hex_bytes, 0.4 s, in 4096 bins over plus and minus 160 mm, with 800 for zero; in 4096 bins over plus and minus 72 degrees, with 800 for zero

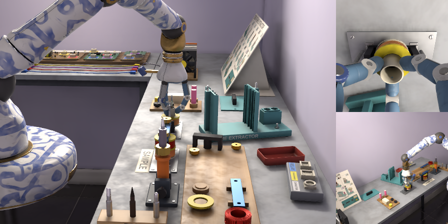R 8 454 1401, -3 100 0, 56 2 83, 23, tips 0 -20 146, 17 9 146, -16 9 146. Camera 525, 0 31 95, 100 0 0

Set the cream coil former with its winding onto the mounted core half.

7FA805841800800800C9C8007398448DC88F86073B878853
